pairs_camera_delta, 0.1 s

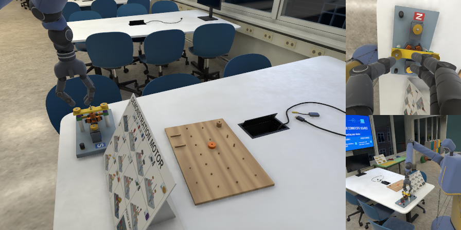R -381 -60 937, 1 82 57, 92 -23 31, 33, tips 0 -29 177, 15 27 178, -15 27 178. Base. Camera 650, -1 -83 -56

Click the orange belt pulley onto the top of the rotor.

position x=+52 y=-9 z=+5 rotation rx=+0.0 ry=+6.1 rz=+4.3 grip=+1 thumb thumb_x=+0 thumb_y=+0 thumb_z=+0 index index_x=+0 index_y=+0 index_z=+0 middle middle_x=+0 middle_y=+0 middle_z=+0 | base forward=+0 left=+0 turn_left=+0.0
